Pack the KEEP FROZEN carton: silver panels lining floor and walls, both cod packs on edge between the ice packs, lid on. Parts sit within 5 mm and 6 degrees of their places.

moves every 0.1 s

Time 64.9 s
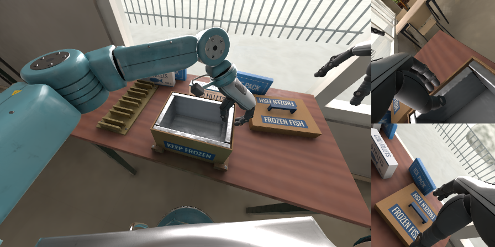C554 R601549318500600500494500600096t515488623i521606624m504606625e636533238 L537576311501600500405501532024t515474624i521435625m504434625e448534300 E496553

hold
L500501500t500502500i500496500m500497500
L502504500t500503500i500496500m500496500
L503507500
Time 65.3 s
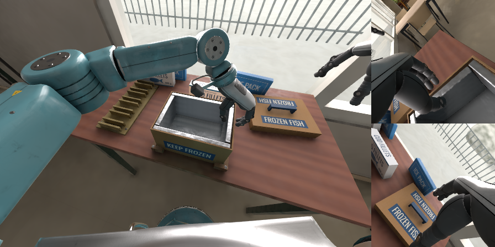C554 R601549318500600500494500600096t515488623i521606624m504606625e636533238 L538576311501600500405501532030t515475624i521431625m504431625e448534300 E496553

L503511499
L502513499
L504510499
L507506498
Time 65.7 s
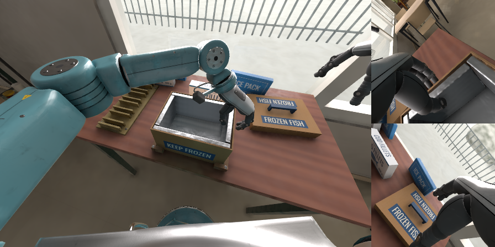C554 R601549318500600500494500600096t515488623i521606624m504606625e636533238 L539581310501600500405501532032t515477624i521430625m504429625e449537300 E496553

L506503498
L503500499
L498497501
L495495501
